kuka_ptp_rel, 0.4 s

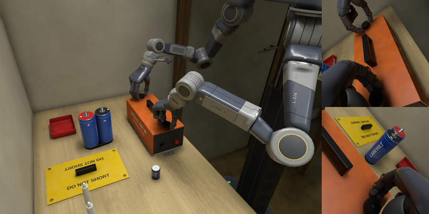R joints 58 34 -68 95 46 -72 -22, 500 -183 127, -1 0 -100, 78 62 -1, 36, tips 15 21 124, 23 72 125, 6 72 126, -10 41 64, -21 39 57. L joints 54 39 -87 104 51 -68 -19, 420 62 126, 0 1 -100, -48 88 1, 36, tips 15 -21 125, 24 -72 125, 6 -72 125, -10 -41 63, -22 -40 56. Torso joints 688. Base. Camera 563 734 611, -15 -85 -51, -99 16 3

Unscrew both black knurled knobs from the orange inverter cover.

R: PTP_REL {A1 -13.53, A2 -9.58, A3 3.43, A4 6.34, A5 -44.26, A6 -11.39, A7 57.31}
R: GRIP(35.7)
R: SET_ring({ring_x 0.0, ring_y -0.7, ring_z 1.9})
R: SET_little({little_x -0.1, little_y -0.1, little_z 2.3})
L: PTP_REL {A1 -17.21, A2 13.86, A3 6.25, A4 -21.63, A5 32.70, A6 -14.35, A7 -51.67}
L: GRIP(34.9)
L: SET_thumb({thumb_x 0.0, thumb_y -1.4, thumb_z 0.0})
L: SET_ring({ring_x 0.1, ring_y -0.1, ring_z 1.0})
L: SET_little({little_x -0.2, little_y 0.1, little_z 2.4})
